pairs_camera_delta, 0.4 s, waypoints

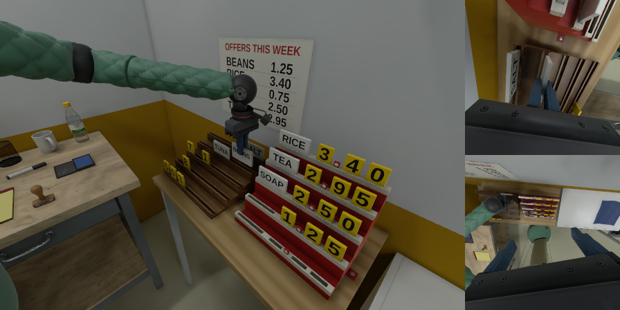R 205 -391 233, 3 85 53, 86 25 -45, 110. L 34 -16 725, 3 85 53, -75 37 -55, 7. Camera 474, -3 -85 -53

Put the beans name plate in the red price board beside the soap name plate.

R: position x=+0 y=+0 z=-1 | L: position x=+14 y=-29 z=-85 rotation rx=+0.0 ry=+0.0 rz=+0.1 grip=-7
